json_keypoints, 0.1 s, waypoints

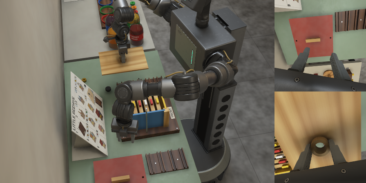R 407 -210 1059, 1 -1 -100, -22 -97 0, 40. L 598 335 1088, 0 0 -100, -85 53 0, 50. Base. Camera 868 1213 2382, -24 -64 -73, -92 38 -3
{"right": {"points": [406.2, -209.4, 1179.0, 413.5, -180.7, 1058.8, 400.1, -239.4, 1059.1]}, "left": {"points": [598.6, 335.2, 1208.3, 568.5, 353.9, 1088.4, 628.2, 316.9, 1088.2]}, "base": [0.0, 0.0, 0.000]}

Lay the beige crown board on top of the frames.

{"right": {"points": [396.3, -54.1, 1189.0, 398.2, -44.0, 1069.0, 393.9, -63.8, 1069.0]}, "left": {"points": [598.0, 334.8, 1208.6, 568.0, 353.7, 1088.7, 627.9, 317.1, 1088.5]}, "base": [0.7, 0.0, -0.001]}
